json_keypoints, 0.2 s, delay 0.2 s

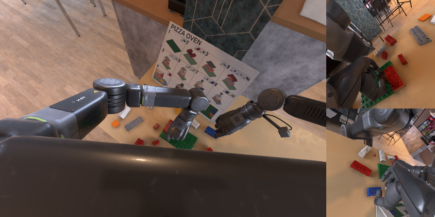R 224 -235 93, 0 0 -100, -50 86 0, 14, tips 17 26 107, 17 68 108, 6 43 74, -10 40 66, -22 39 60. L 221 -31 20, -3 1 -100, 85 -52 -3, 8, tips 18 -31 105, 18 -63 107, 6 -45 65, -10 -42 58, -22 -41 52. Base. Head 5 66. Camera 54 1 692, 39 4 -92, 9 -100 0
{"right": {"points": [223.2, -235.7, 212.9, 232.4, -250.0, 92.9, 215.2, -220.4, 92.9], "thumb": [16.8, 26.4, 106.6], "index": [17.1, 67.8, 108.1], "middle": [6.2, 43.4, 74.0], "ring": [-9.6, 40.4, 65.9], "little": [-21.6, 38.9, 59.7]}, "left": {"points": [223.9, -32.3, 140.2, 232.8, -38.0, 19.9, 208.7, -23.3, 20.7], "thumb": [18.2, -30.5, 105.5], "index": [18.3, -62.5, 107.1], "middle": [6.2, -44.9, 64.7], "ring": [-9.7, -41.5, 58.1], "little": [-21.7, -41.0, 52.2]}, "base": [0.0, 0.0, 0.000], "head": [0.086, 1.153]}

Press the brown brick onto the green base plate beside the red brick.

{"right": {"points": [223.4, -235.2, 213.2, 232.6, -249.6, 93.2, 215.4, -220.1, 93.2], "thumb": [16.8, 26.4, 106.7], "index": [17.3, 67.8, 108.1], "middle": [6.2, 43.5, 74.2], "ring": [-9.7, 40.5, 65.7], "little": [-21.5, 38.9, 59.8]}, "left": {"points": [220.9, -29.6, 140.7, 228.5, -35.0, 20.6, 211.5, -24.6, 20.7], "thumb": [17.2, -33.1, 104.9], "index": [19.0, -56.7, 106.2], "middle": [6.2, -45.0, 64.7], "ring": [-9.8, -41.7, 58.0], "little": [-21.1, -40.3, 52.7]}, "base": [-0.3, 0.0, 0.000]}
